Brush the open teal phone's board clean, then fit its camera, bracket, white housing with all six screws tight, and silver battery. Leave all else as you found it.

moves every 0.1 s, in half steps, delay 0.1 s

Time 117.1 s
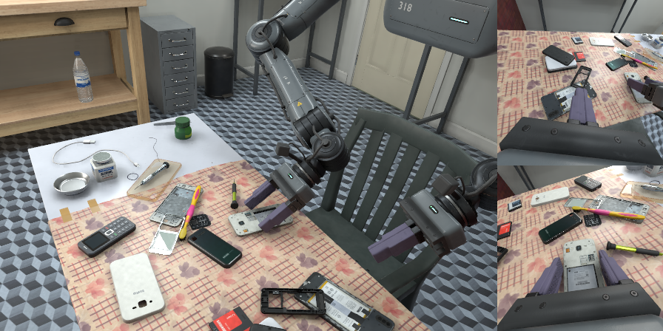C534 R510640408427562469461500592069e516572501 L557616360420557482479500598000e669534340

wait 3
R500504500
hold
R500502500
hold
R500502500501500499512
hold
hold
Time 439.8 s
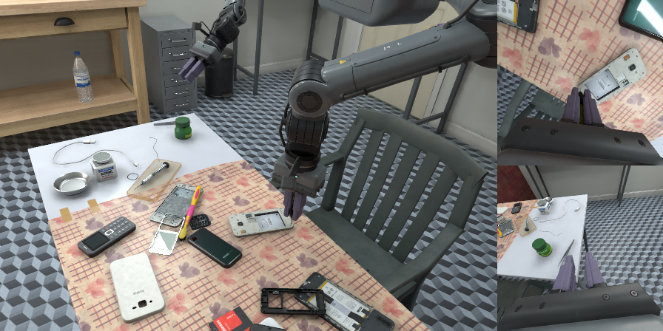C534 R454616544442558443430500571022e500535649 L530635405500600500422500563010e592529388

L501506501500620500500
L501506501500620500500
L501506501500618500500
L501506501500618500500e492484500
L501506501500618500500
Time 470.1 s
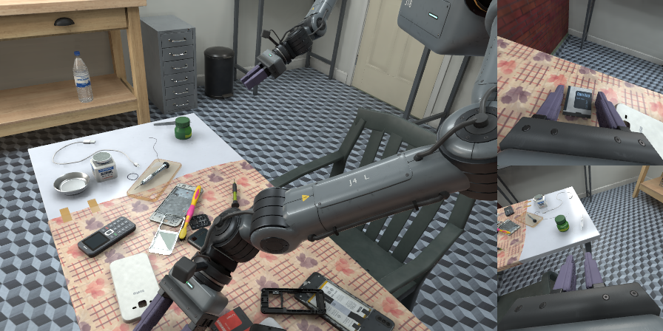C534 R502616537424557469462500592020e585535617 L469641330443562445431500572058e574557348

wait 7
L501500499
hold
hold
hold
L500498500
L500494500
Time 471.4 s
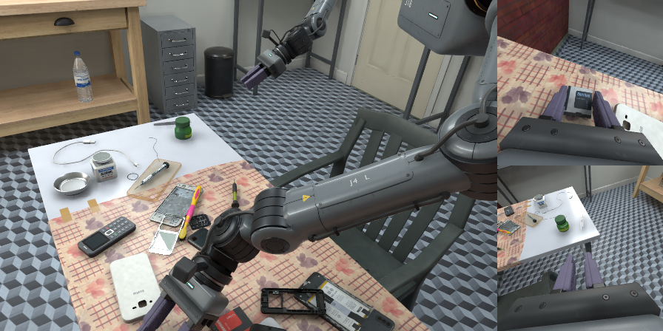C534 R502616537424557469462500592020e585535617 L469641330443562445431500572048e575557348

L500484500
L500474500
L504466507500502500500
L512466522500506500500
L527476543500510500500
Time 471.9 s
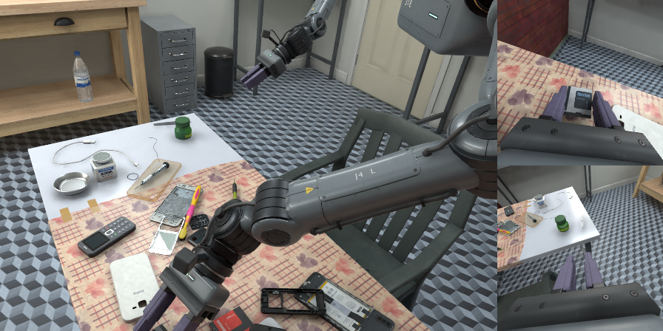C534 R502616537424557469462500592020e585535617 L470635331442562446432500573048e578553344

L540488564500512500500
L545496575500514500500
L548500581500516500500
L548500584500516500500
L551500587500516500500
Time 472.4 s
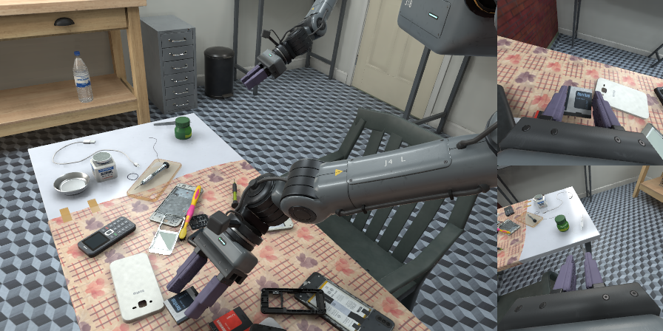C534 R502616537424557469462500592020e585535617 L482632350436562454442500581048e585549339

L552502585500516500500
L551502584500518500500
L549500585500518500500
L551500587499516501500
L551502587500516500500
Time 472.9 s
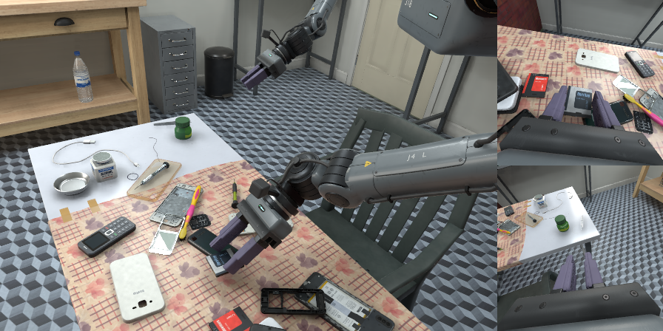C534 R503616537424557469462500592020e585535617 L495632372430562464454500589048e588549338

L551502584500518500500
L549500585500518503500e467518520
L551500587500516503500
L545504581500514500500
L540508569500512500500
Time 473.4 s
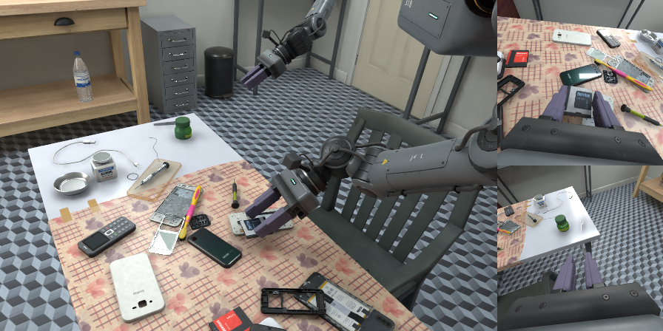C534 R503616536424557469462500592020e585535617 L510632396425561476469500595048e581554343

L529512549499510501500
L519516532499508501500
L508516514e508522512
L501512504500500500500e515516502
Le510508499
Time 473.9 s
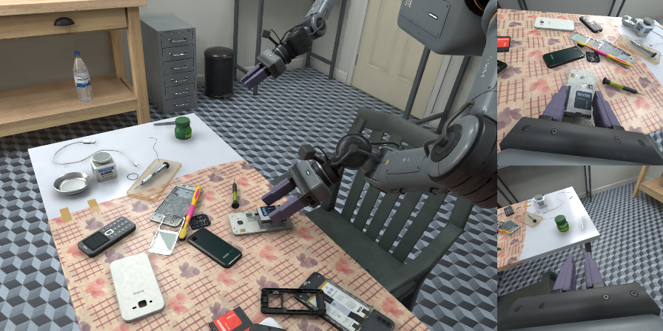C534 R502616537424557469462500592020e585535617 L517636408423561482478500597048e576563351

hold
hold
L499506501503500492500
L500512500503500483500
L500510497503500486500
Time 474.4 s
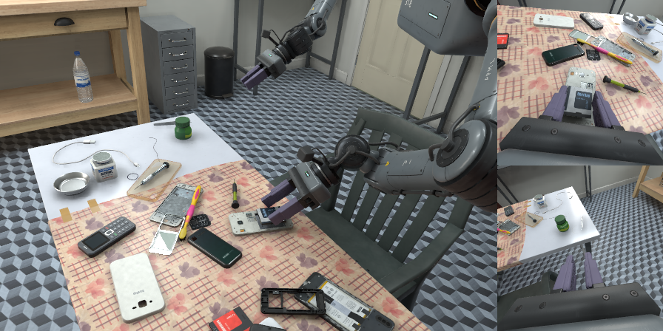C534 R503616537424557469462500592020e585535617 L517637408425563483477500597048e578563350

L500508497502500493500
hold
L499502501
L497502500
hold
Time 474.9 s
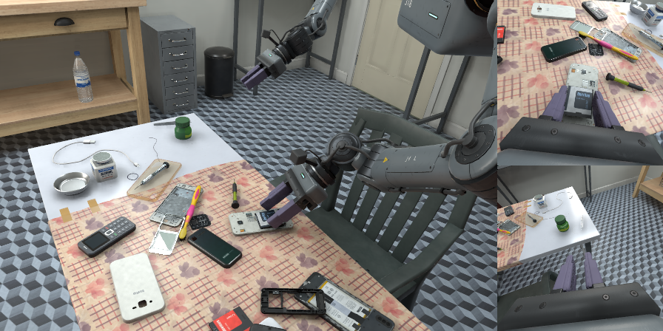C534 R502616537424557469462500592020e585535617 L517639408429568483477500597048e581560346

L497500500501500504500
L497500500500500508500
L500502500497500508500
L500502500497500508500
L500500500498500507500
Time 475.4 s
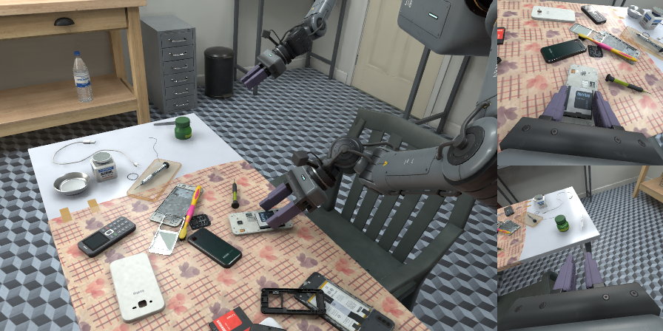C534 R502616537424557469462500592020e585535617 L517639408426565483477500597048e578562349

L500500497498500504500
hold
L500502500499500501510
hold
hold
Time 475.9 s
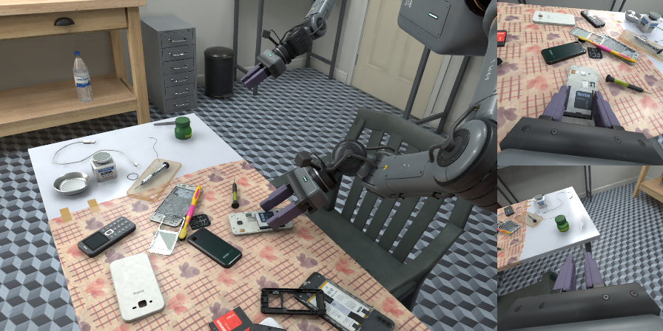C534 R502616537424557469462500592020e585535617 L517640408424562482478500597048e578564351

hold
hold
hold
L499498501
L499492501
L500484500
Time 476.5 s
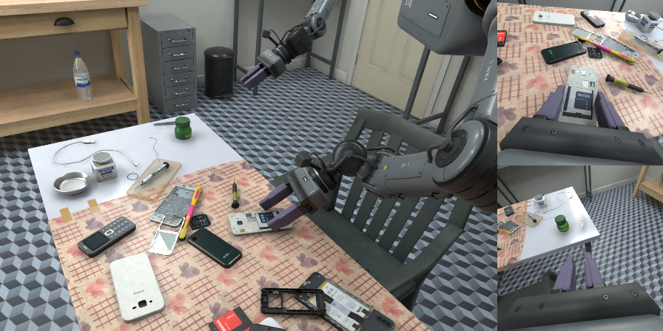C534 R502616537424557469462500592020e585535617 L516639408424562482478500597058e578564351

L501482499e494490497
L500484500
L499490501
hold
hold
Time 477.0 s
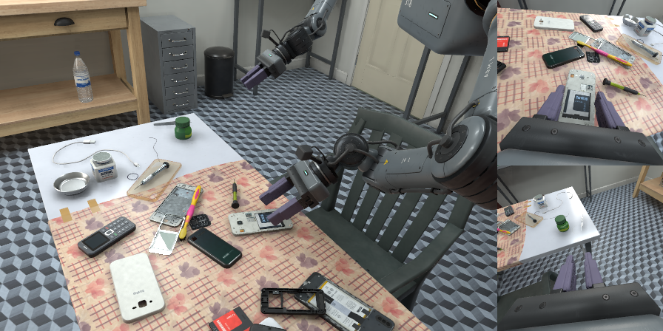C534 R502616537424557469462500592020e585535617 L516636408424562482478500597058e577562350

L501500499500500500460
L500500500500500500460
L500500500500500500460
L500500500500500500460
hold
hold
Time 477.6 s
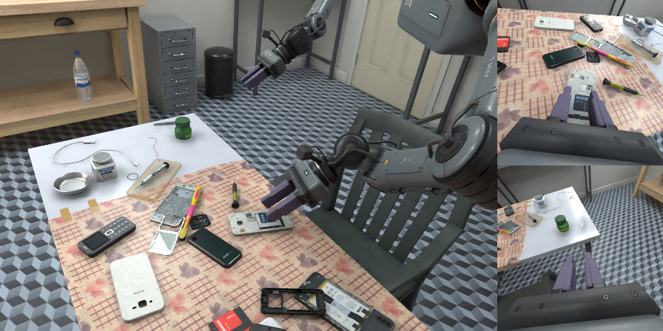C534 R502616537424557469462500592020e585535617 L517636408424562482478500597027e577562350

hold
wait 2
L500502500
L500506500
L500510500
L500512500
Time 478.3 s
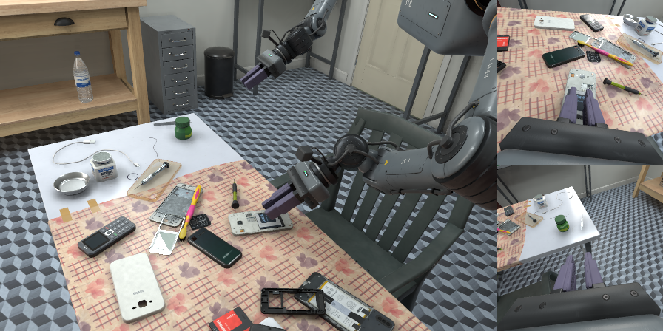C534 R502616537424557469462500592020e585535617 L517636408424562482477500597016e577562350

L501514499
L501514499
L501510501
L501506501
L503506500
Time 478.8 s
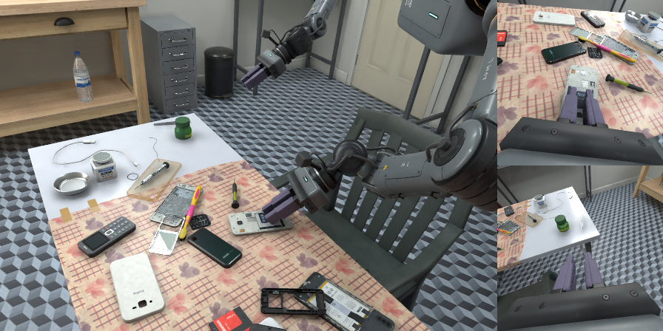C534 R502616537424557469462500592020e585535617 L517640408423562482477500597016e577564351

L503508500
L503510500
hold
L506510500
hold
L506510500500500497500
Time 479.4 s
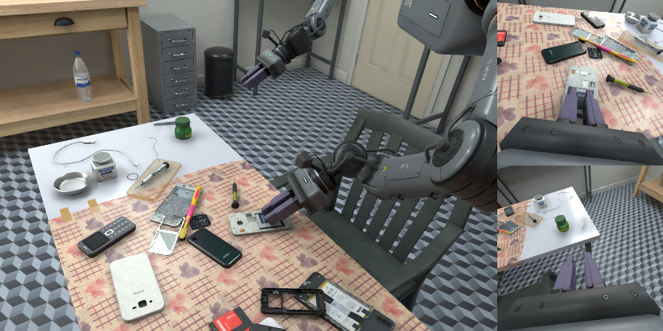C534 R502616536424557469462500592020e585535617 L516640407423561482477500597016e577564351

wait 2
L504508502
L504504502
L503496500
L501484499500500497524
L499464499500500500500
L496450498
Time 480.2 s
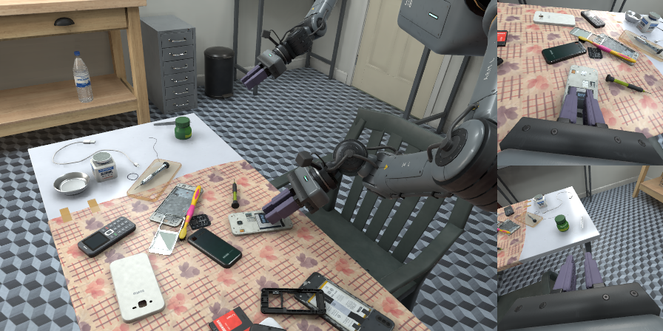C534 R503616537424557469462500592020e585535617 L517637407424562482477500597016e577562350

L494444500500506500500
L489442500500516503500
L479450495500528506500
L475460493500538506500
L476466495501544504500
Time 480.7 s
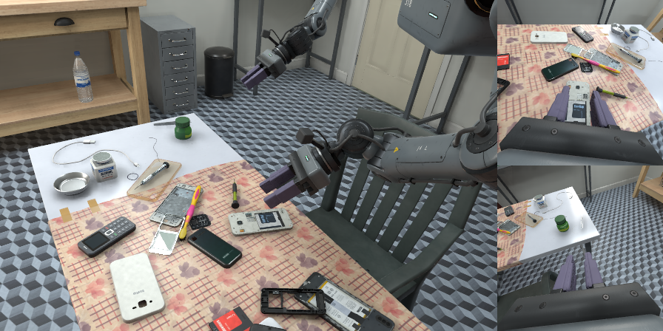C534 R502616537424557469462500592020e585535617 L513623407420560494493500600040e585548339

L475472496503550503500
L480480496501544501500
L487484495501532501500
L492490497501520501500
hold
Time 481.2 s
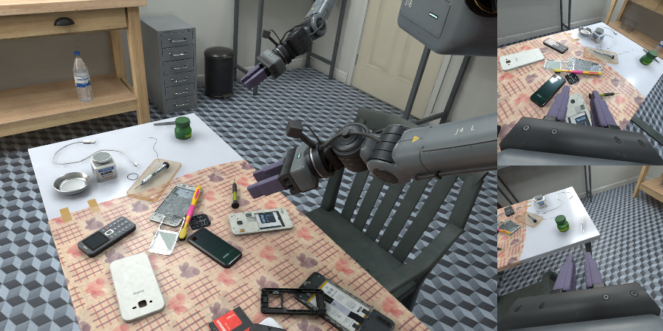C534 R502616536424557469462500592020e585535617 L508617406421557522527500596040e594535332

hold
hold
hold
L510498496
L522494488
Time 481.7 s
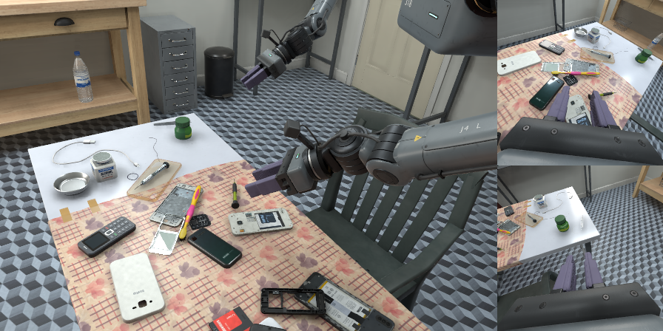C534 R502616537424557469462500592020e585535617 L508616405422557525530500595040e596534332

L542490477
L559488467
L568486461
L569486463
L566486466
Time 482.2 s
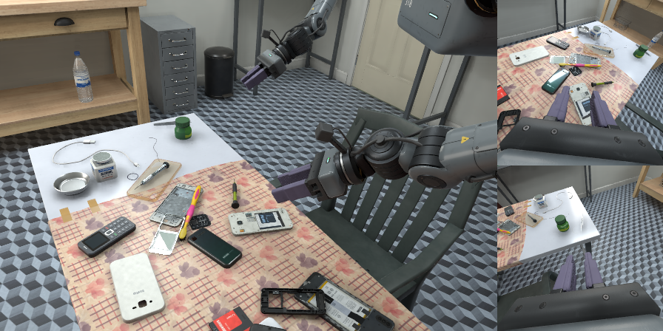C534 R503616537424557469462500592020e585535617 L522613397422557525530500595040e608528329

L559486467
L546490473e549470503
L529494484e535484503
L513496493
hold
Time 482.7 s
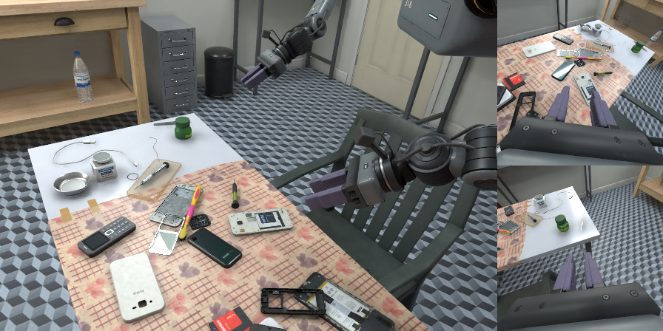C534 R503616537424557469462500592020e586536617 L535610390422557525530500595040e624519329

hold
hold
hold
hold
hold
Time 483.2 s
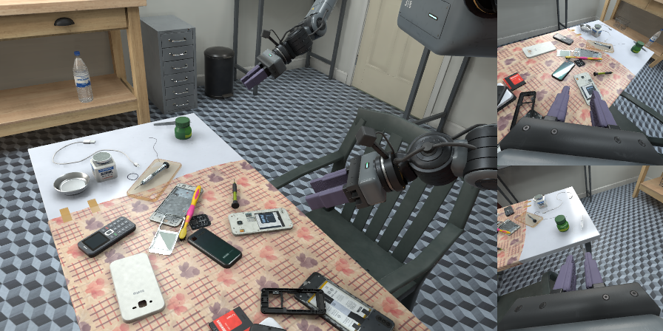C534 R502616537424557469462500592020e586536617 L535610390422557525530500595040e624519329

hold
hold
hold
hold
hold
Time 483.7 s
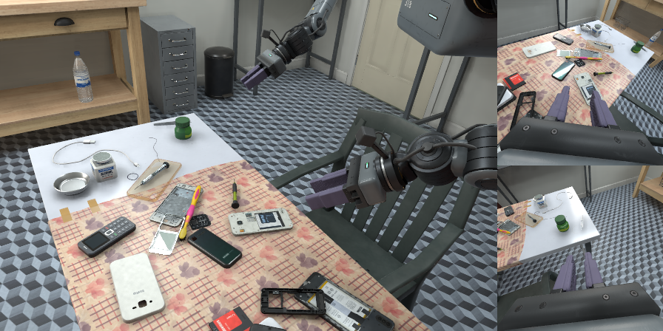C534 R502616537424557469462500592020e586536617 L535610390422557525530500595040e624519329

done
